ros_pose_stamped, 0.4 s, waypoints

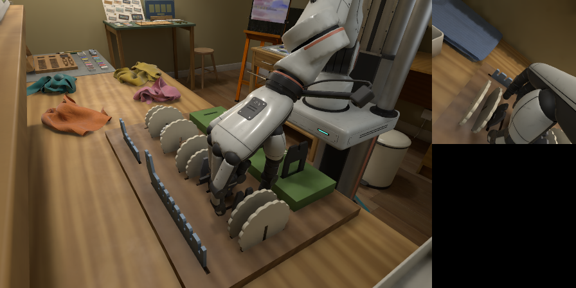R 674 304 73, 0 0 -100, 100 1 0, 51, tips 21 17 177, 21 115 178, 9 62 105, -14 57 94, -31 55 85. Camera 912 583 405, -45 -72 -52, -86 52 3
pose: {position: {x: 0.6735, y: 0.3037, z: 0.0727}, orientation: {x: -0.705, y: -0.710, z: 0.001, w: 0.001}}
gripper: {position: 0.0508}
thumb: {thumb_x: 0.0208, thumb_y: 0.0166, thumb_z: 0.1768}
index: {index_x: 0.0209, index_y: 0.1155, index_z: 0.1783}
middle: {middle_x: 0.0089, middle_y: 0.0619, middle_z: 0.1054}
ring: {ring_x: -0.0139, ring_y: 0.0570, ring_z: 0.0940}
little: {little_x: -0.0305, little_y: 0.0552, little_z: 0.0849}

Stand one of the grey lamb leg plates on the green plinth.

pose: {position: {x: 0.6734, y: 0.3039, z: 0.0654}, orientation: {x: -0.705, y: -0.709, z: -0.002, w: -0.001}}
gripper: {position: 0.0509}
thumb: {thumb_x: 0.0209, thumb_y: 0.0160, thumb_z: 0.1768}
index: {index_x: 0.0209, index_y: 0.1163, index_z: 0.1783}
middle: {middle_x: 0.0089, middle_y: 0.0619, middle_z: 0.1048}
ring: {ring_x: -0.0139, ring_y: 0.0571, ring_z: 0.0937}
little: {little_x: -0.0303, little_y: 0.0552, little_z: 0.0850}
